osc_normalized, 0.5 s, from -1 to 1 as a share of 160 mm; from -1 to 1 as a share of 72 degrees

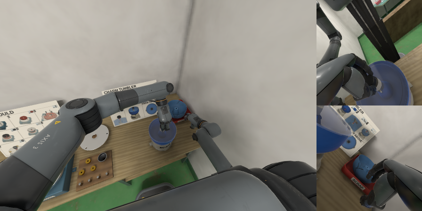R 468 -335 118, 30 -8 -95, 94 17 28, 46, tips 17 15 123, 26 78 124, 6 78 124, -13 40 67. L 439 -125 217, -1 0 -100, 99 11 -1, 26, tips 16 -27 123, 26 -69 125, 6 -70 125, -14 -43 56. Base. Head -14 49. Camera 125 -19 771, 64 -16 -75, -25 -97 0

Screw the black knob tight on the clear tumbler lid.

[0.000, 0.000, 0.000, 0.000, 0.000, 0.000, 0.04, 0.000, 0.000, 0.000, 0.000, 0.000, 0.000, 0.000, 0.000, 0.000, 0.000, 0.000, 0.000, 0.004, -0.006, -0.001, -0.002, 0.005, -0.198, 0.77, 0.000, 0.000, 0.000, 0.000, 0.000, 0.000, 0.000, 0.000, 0.000, 0.000, 0.000, 0.000, 0.000, 0.000, 0.000, 0.000, 0.000]
